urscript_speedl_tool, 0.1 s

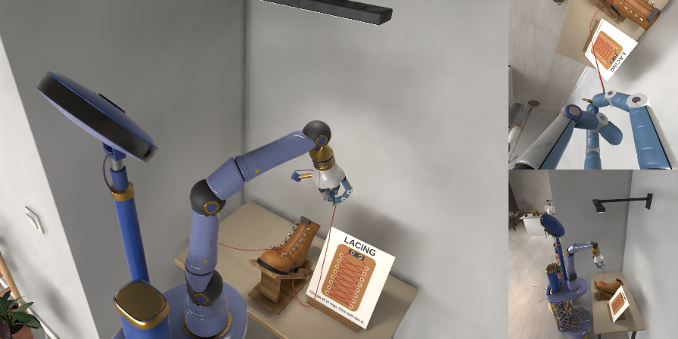R 256 777 949, 33 94 7, 60 -26 76, 13, tips 0 27 98, 9 3 135, -7 3 134. Base. Camera 2174, 1 57 82, 100 -2 0

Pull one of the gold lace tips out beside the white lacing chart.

speedl(in_tool([0.047, -0.061, 0.230, 0.34, 0.12, 1.12]), a=5)
rq_move(255)
set_thumb([0.000, 0.000, 0.000])
set_index([0.000, 0.000, 0.000])
set_middle([0.000, 0.000, 0.000])
set_base([0.000, 0.000, 0.00])
